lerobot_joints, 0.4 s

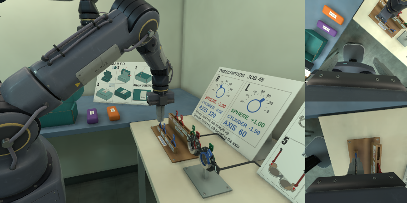R joints 5 53 17 73 -38 63 -31, 581 -169 70, 0 0 -100, 84 -54 0, 2. L joints -47 27 -2 82 -13 86 47, 377 -27 327, 0 0 -100, 0 -100 0, 110. Torso joints 521. Base. Camera 25 -614 383, 71 63 -31, 66 -75 -1
{"right_j1.pos": 4.7, "right_j2.pos": 53.1, "right_j3.pos": 17.0, "right_j4.pos": 73.3, "right_j5.pos": -38.2, "right_j6.pos": 63.1, "right_j7.pos": -30.8, "right_grip.pos": 2, "left_j1.pos": -46.9, "left_j2.pos": 26.5, "left_j3.pos": -2.5, "left_j4.pos": 82.2, "left_j5.pos": -13.1, "left_j6.pos": 85.8, "left_j7.pos": 47.2, "left_grip.pos": 100, "t1.pos": 521.5, "forward.pos": 0.0, "left.pos": 0.0, "turn_left.pos": 0.0}

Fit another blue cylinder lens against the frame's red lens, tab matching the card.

{"right_j1.pos": 3.1, "right_j2.pos": 49.6, "right_j3.pos": 17.7, "right_j4.pos": 71.5, "right_j5.pos": -36.6, "right_j6.pos": 68.9, "right_j7.pos": -31.8, "right_grip.pos": 0, "left_j1.pos": -46.9, "left_j2.pos": 26.5, "left_j3.pos": -2.5, "left_j4.pos": 82.2, "left_j5.pos": -13.1, "left_j6.pos": 85.8, "left_j7.pos": 47.2, "left_grip.pos": 100, "t1.pos": 521.5, "forward.pos": -0.1, "left.pos": 0.0, "turn_left.pos": 0.0}
